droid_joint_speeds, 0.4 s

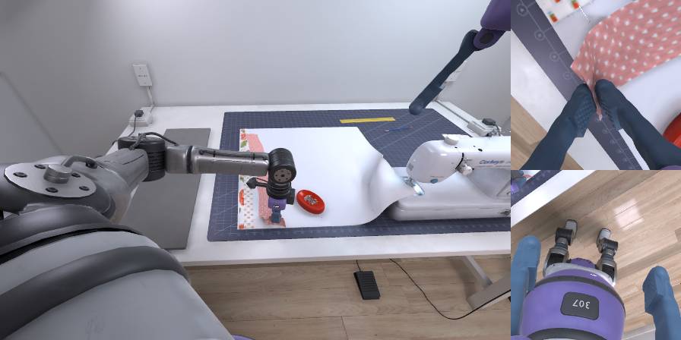R joints 120 4 -87 74 -62 102 -107, 444 26 487, 0 0 -100, 0 -100 0, 100. L joints 46 51 -66 101 62 -83 -13, 450 291 47, 1 0 -100, 85 53 0, 2. Torso joints 279. Camera 101 57 613, 55 51 -67, 68 -73 0

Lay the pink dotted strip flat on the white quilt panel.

[0.00, 0.00, 0.00, 0.00, 0.00, 0.00, 0.00, 0.00, -0.02, -0.07, -0.02, -0.23, -0.03, 0.10, -0.14, 1.00, 0.000]
